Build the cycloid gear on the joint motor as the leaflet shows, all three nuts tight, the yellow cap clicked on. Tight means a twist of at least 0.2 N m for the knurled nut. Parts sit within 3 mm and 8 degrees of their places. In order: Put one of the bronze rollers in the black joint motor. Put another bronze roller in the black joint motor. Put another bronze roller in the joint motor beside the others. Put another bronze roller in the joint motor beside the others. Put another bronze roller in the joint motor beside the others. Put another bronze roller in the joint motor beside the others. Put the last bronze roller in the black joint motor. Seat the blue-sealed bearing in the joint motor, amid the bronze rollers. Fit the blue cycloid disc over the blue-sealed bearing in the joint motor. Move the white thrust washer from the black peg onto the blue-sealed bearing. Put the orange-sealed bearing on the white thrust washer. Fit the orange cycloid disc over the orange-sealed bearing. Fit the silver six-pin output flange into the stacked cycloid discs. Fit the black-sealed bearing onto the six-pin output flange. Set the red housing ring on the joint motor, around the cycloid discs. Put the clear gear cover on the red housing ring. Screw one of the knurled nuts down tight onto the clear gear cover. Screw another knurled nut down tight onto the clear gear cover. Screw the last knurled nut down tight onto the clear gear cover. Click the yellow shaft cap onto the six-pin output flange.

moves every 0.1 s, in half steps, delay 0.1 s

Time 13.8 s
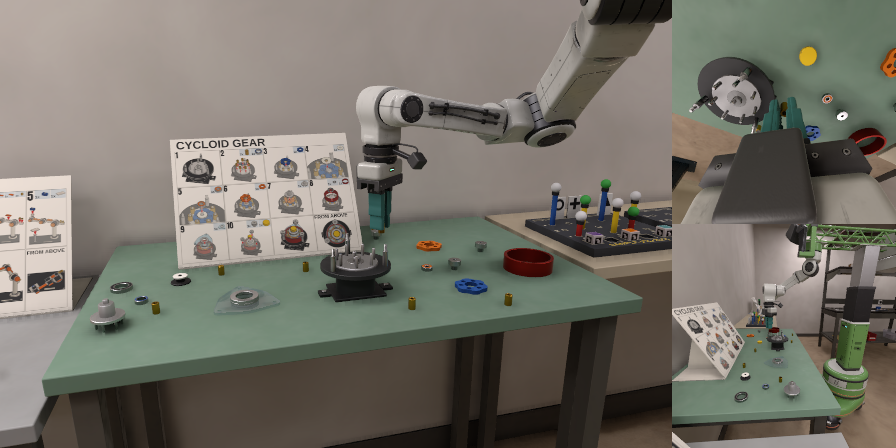C517 R523574487500600500556500583012e606524504

R477474414e438470517
R480478428e447484507
R488496450e463502496
R492510470
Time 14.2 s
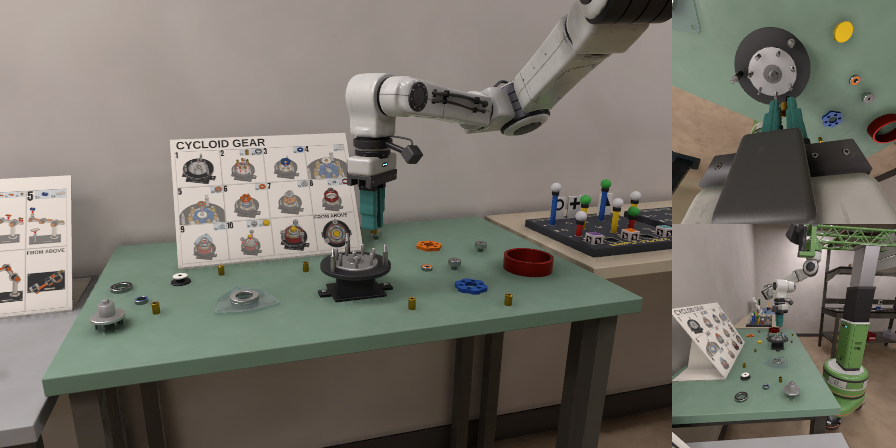C517 R517569468500600500556500583012e594518508

R498512488
hold
R500500500
hold
hold
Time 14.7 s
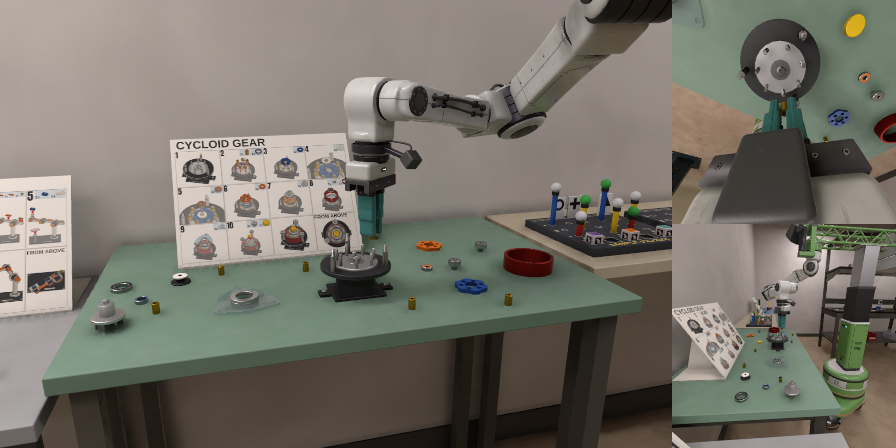C517 R517571465500600500556500583012e592520507

hold
R500502500
R500506500
R500510500
R500510500
R500510500
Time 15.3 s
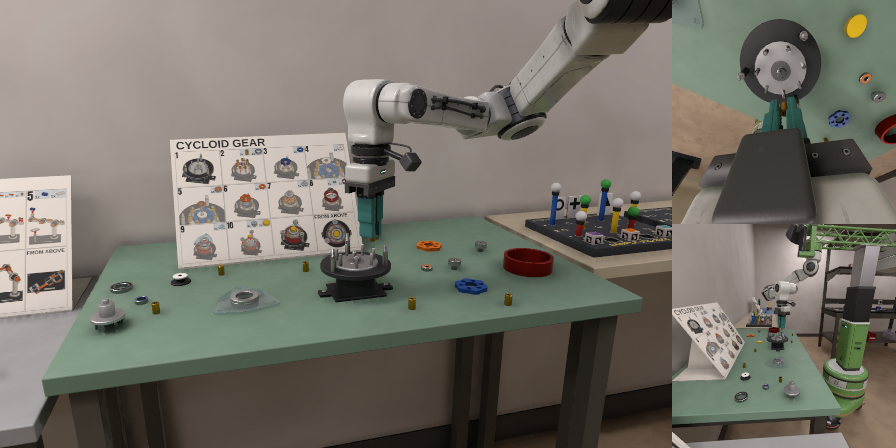C517 R517572465500600500556500583012e592520506

R500510500
R500510500
R498510501
R498510501
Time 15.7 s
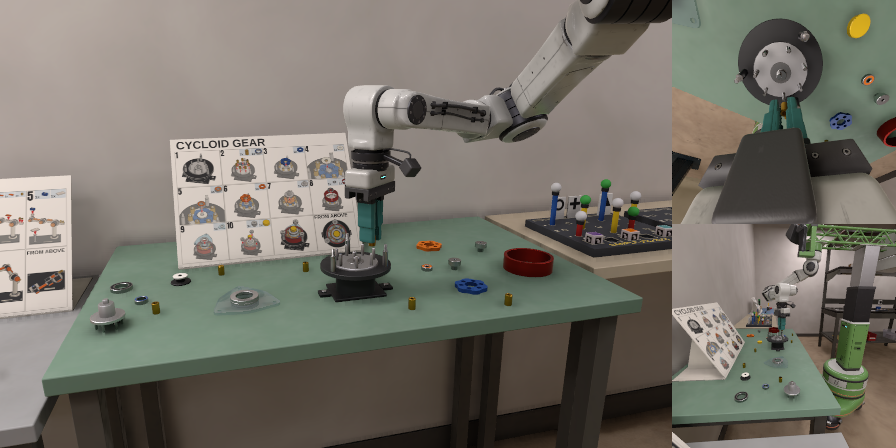C517 R517574465500600500556500583012e592521506

R500510500
R500510500
R500510500
R499510498
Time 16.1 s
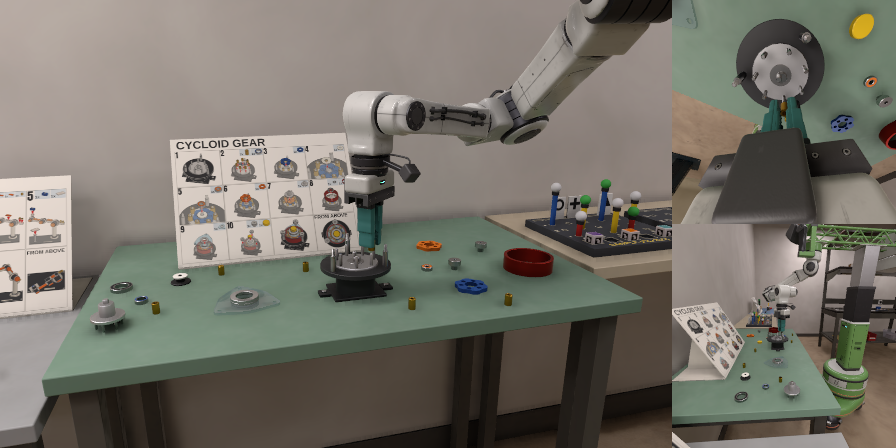C517 R516576465500600500556500583012e592522505

R502510499
R502510499
R500510500
R500510500502502499500
